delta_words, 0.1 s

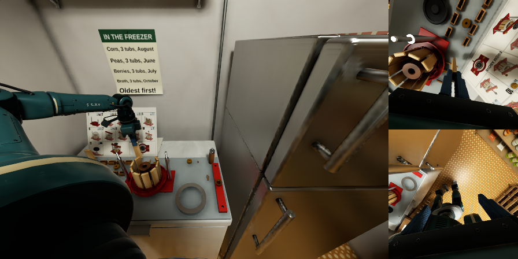R 288 71 22, 0 100 0, 77 0 -64, 110. L -292 405 495, -1 100 0, -25 0 97, 8. Base. Head 34 34. Camera 587, 0 55 83, 100 0 0

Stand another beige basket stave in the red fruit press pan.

R right 0 L right 41 near 32 ccw 3 tipright 1 close 8 B500500500 E499500
